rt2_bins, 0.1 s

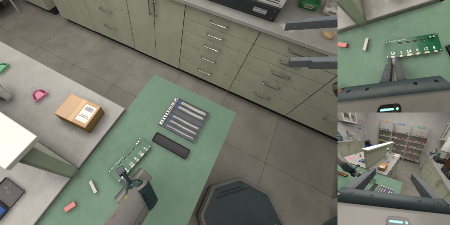R 501 76 491, 47 84 -29, 88 -48 2, 128. L 360 623 21, 37 28 -88, 59 -81 0, 10. Camera 217 501 816, 45 -15 -88, -27 -96 3

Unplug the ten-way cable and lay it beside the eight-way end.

0 128 128 128 128 128 128 0 126 127 128 128 128 128 241
